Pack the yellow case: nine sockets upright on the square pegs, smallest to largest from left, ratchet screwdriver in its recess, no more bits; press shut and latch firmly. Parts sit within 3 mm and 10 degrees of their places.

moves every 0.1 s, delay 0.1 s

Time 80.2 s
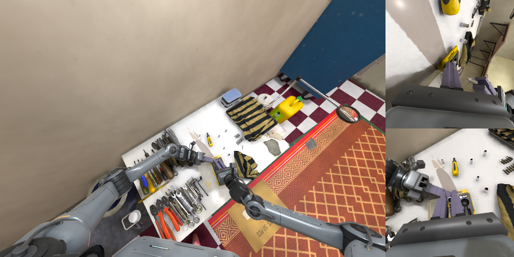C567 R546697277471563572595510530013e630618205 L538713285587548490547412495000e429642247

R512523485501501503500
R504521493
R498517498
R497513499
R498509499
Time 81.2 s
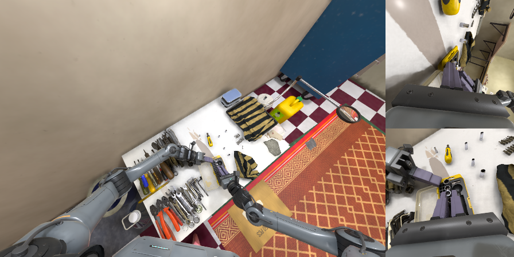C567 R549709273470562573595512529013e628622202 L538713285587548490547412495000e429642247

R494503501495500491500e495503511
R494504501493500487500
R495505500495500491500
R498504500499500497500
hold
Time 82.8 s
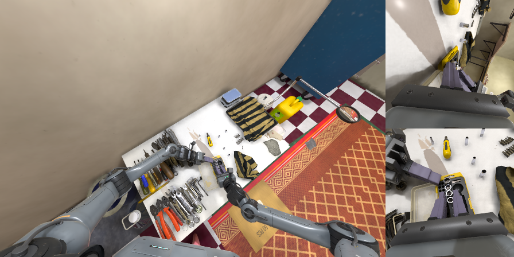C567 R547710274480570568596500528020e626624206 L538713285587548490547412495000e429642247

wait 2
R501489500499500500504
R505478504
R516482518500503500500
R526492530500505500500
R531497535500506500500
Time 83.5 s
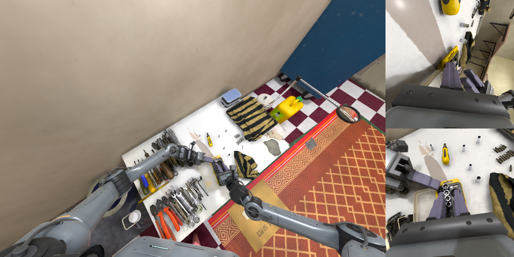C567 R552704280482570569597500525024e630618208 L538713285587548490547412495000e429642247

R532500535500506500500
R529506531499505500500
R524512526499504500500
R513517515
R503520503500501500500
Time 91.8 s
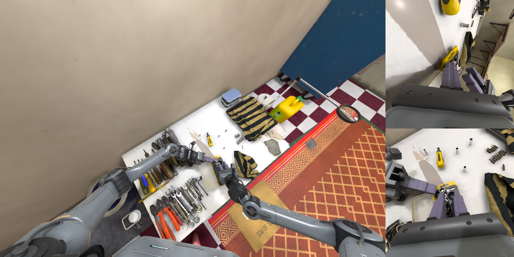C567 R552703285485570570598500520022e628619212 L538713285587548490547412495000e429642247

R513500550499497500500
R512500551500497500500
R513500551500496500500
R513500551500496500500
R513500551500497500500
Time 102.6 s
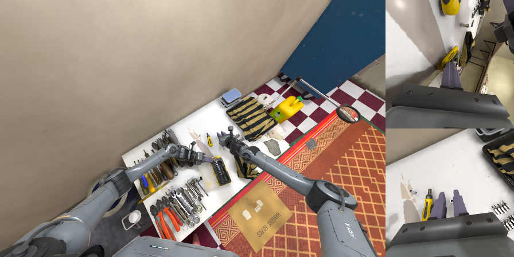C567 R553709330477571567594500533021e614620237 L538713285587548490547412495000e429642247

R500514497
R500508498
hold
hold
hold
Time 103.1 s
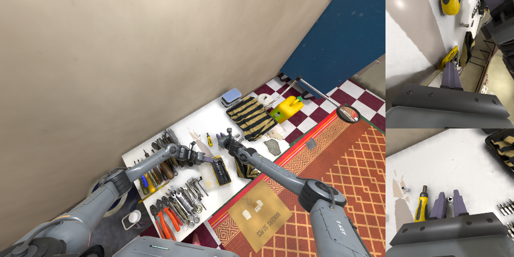C567 R553713330477571567594500533021e612621237 L538713285587548490547412495000e429642247

hold
hold
hold
R499500499500500500479
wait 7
R500486498
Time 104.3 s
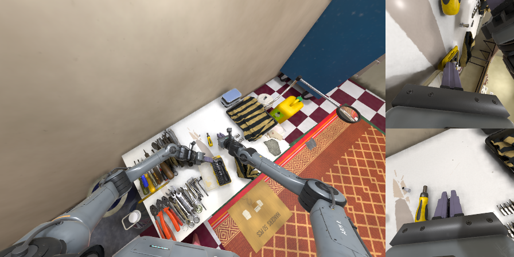C567 R553713330477571567594500533009e612621237 L538713285587548490547412495000e429642247

R498471497e515484500
R492464488
R484464477
R477469466
R474474462
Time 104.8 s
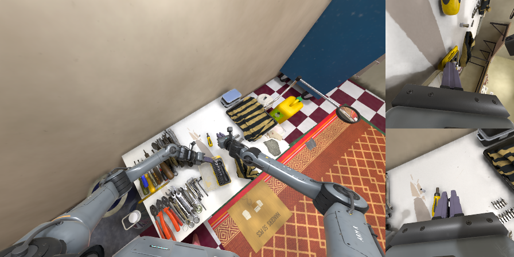C567 R547696322477571567594500533009e621614233 L538713285587548490547412495000e429642247

R472477459
R471477459
R472477460
R474478462
R479483470
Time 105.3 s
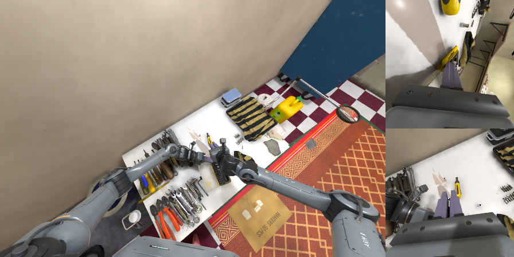C567 R533683300477571567594500533009e624615229 L538713285587548490547412495000e429642247

R485489479
R492494489
hold
hold
R499501499
hold
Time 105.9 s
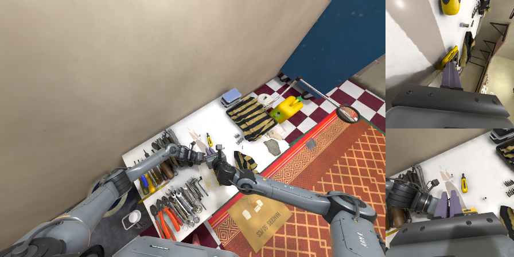C567 R529679295477571567594500533009e623616228 L538713285587548490547412495000e429642247

hold
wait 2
R505506491501498501500
R512512481501496502500
R520518472502494503500
R523521467503492504500
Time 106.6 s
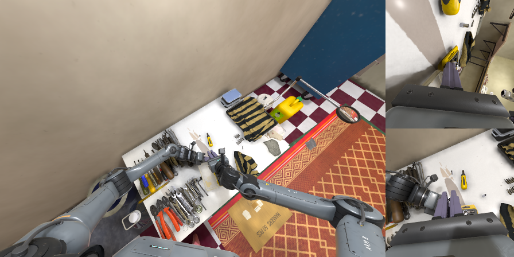C567 R534684288471569566592502538009e628614222 L538713285587548490547412495000e429642247

R524523465503492505500
R524523464503492505500
R524523464503492504500
R524523465503492504500
R521522468503492504500
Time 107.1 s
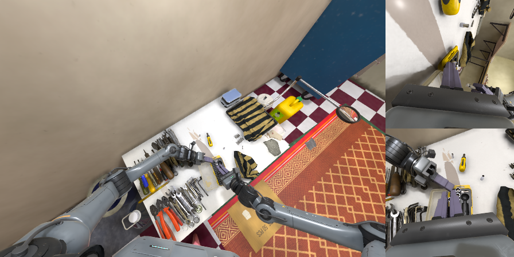C567 R547696269455562565585507552009e637608207 L538713285587548490547412495000e429642247

R518520473502493503500
R510519482501496502500
R502518492e496508504
R497516498
R497513501500500500500
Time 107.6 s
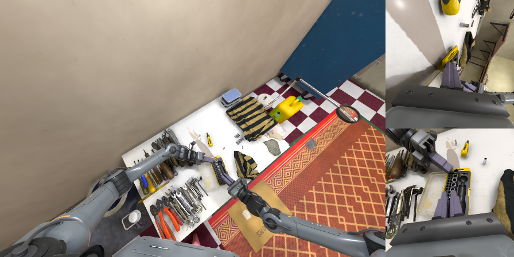C567 R552706261449559563581508558009e636609205 L538713285587548490547412495000e429642247

R499509499
R500505498
R501503497
R501502497
R499502499499500499500
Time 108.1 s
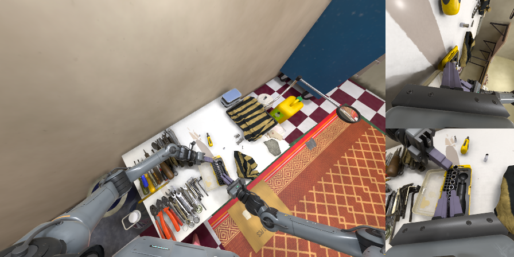C567 R552709261449558563581508558009e635611205 L538713285587548490547412495000e429642247

R496502500498500496500
R494503501495500490500
R494504501493500487500
R495505500495499491500
R498505499
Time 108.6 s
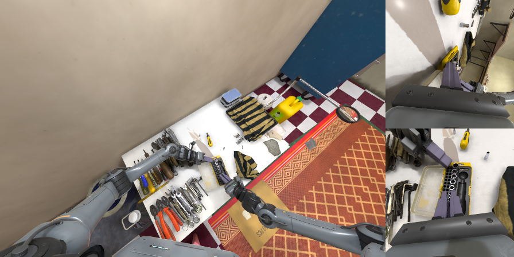C567 R551710262459570558582500558009e635610208 L538713285587548490547412495000e429642247

hold
hold
R499501499500501500510
R499501499500501500507
hold
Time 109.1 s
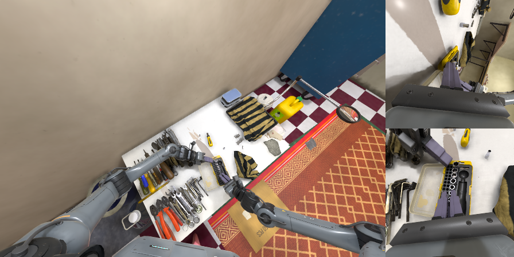C567 R551710262459570558582500557009e635611208 L538713285587548490547412495000e429642247

hold
hold
hold
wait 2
R500488502500500500505
R502477509500501500500
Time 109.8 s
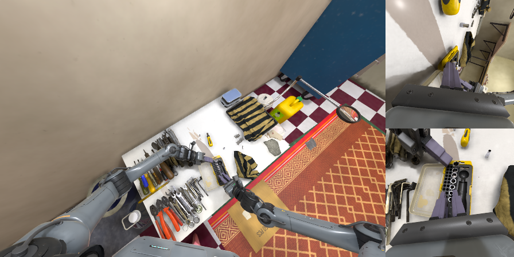C567 R551710262459571558582500557016e636610208 L538713285587548490547412495000e429642247

R506482527500505500500
R508493543500508500500
R509498551500509500500
R510500551499509500500e492501523
R511500551499509500500
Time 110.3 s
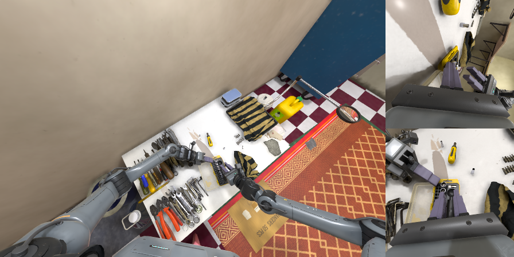C567 R555703282466570562588500547021e634608216 L538713285587548490547412495000e429642247

R510500551500509499500
R510504547500508499500
R509508542500507500500
R505516525500505500500
R501522507
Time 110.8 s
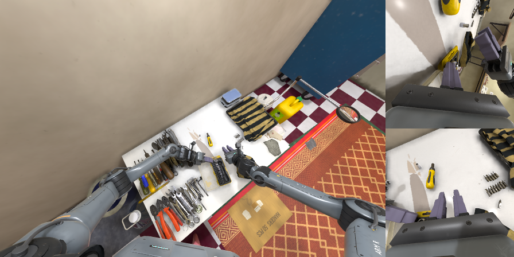C567 R560706308476571567594500534021e627612226 L538713285587548490547412495000e429642247

R500521498
R500515497
R499508498
hold
R500501498
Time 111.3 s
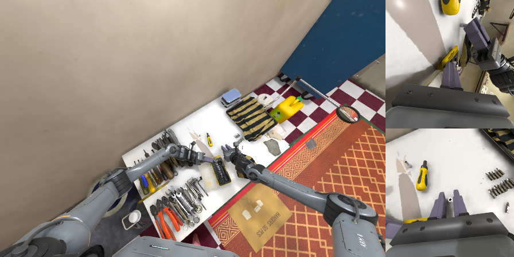C567 R560714309477571567594500533021e624616227 L538713285587548490547412495000e429642247

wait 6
R499500499500500500479
hold
hold
hold
hold
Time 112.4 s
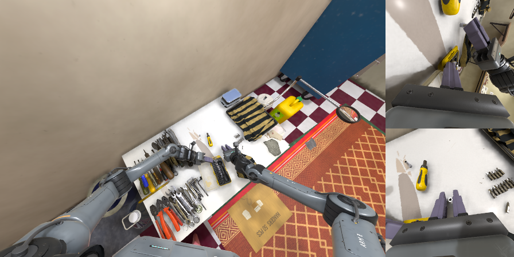C567 R560714309477571567594500533008e624616227 L538713285587548490547412495000e429642247

R500501498
hold
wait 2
R499488499
R498475498
R492466496
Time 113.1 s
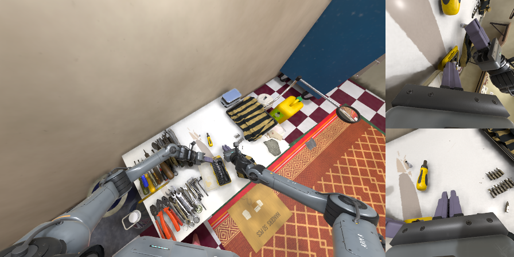C567 R560710309477571567594500533008e627613226 L538713285587548490547412495000e429642247

R483463492
R472466487e505491503
R465471484
R461474483
R461475483
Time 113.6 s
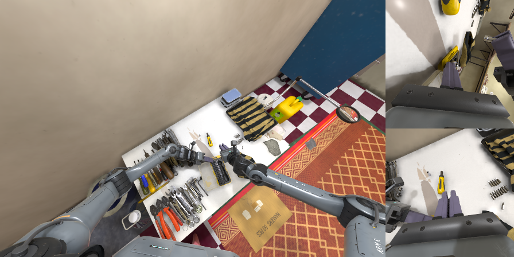C567 R547692303477571567594499533008e628610227 L538713285587548490547412495000e429642247

R463476483
R466477484
R473482487
R481488491
R490495495
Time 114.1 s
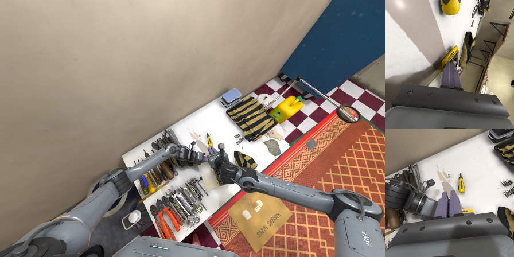C567 R530680295477571567594500533008e624613231 L538713285587548490547412495000e429642247

R497499498
hold
hold
hold
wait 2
R506506489500502501500
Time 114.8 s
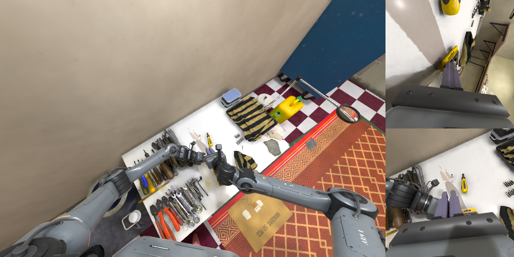C567 R529679295477571567594500533008e623614231 L538713285587548490547412495000e429642247

R513513479501505503500
R520518469501507504500
R524521464501509504500
R526523462502510504500
R527523462502510505500
